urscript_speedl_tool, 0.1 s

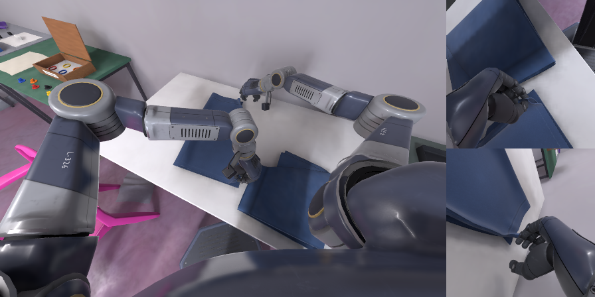R 135 480 622, 17 87 47, -94 0 35, 31, tips 15 24 125, 21 70 125, 4 70 125, -13 71 121, -28 73 109. L 52 501 215, -39 91 14, -84 -41 35, 0, tips 17 -44 122, 23 -57 125, 4 -53 124, -12 -51 122, -27 -53 109. Base. Head -15 56. Camera 1330, 0 83 56, 100 0 0

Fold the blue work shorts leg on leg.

speedl(in_tool([0.000, 0.000, 0.000, 0.00, 0.00, 0.00]), a=5) # right
rq_move(172) # right
set_thumb([0.000, 0.000, 0.000]) # right
set_index([0.000, 0.000, 0.000]) # right
set_middle([0.000, 0.000, 0.000]) # right
set_ring([0.000, 0.000, 0.000]) # right
set_little([0.000, 0.000, 0.000]) # right
speedl(in_tool([0.017, -0.036, 0.040, -0.08, -0.01, -0.02]), a=5) # left
rq_move(255) # left
set_thumb([0.000, 0.000, 0.000]) # left
set_index([0.000, 0.000, 0.000]) # left
set_middle([0.000, 0.000, 0.000]) # left
set_ring([0.000, 0.000, 0.000]) # left
set_little([0.000, 0.000, 0.000]) # left
set_base([0.000, 0.000, 0.00])
set_head([0.00, 0.00])
